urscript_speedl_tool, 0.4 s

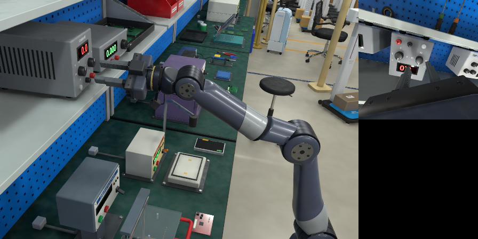R -170 340 795, -99 0 14, -12 50 -86, 40. Camera 1778, 4 51 86, 100 -8 0

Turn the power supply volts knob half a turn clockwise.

speedl(in_tool([0.006, 0.007, 0.043, 0.01, -0.02, 0.00]), a=5)
rq_move(162)
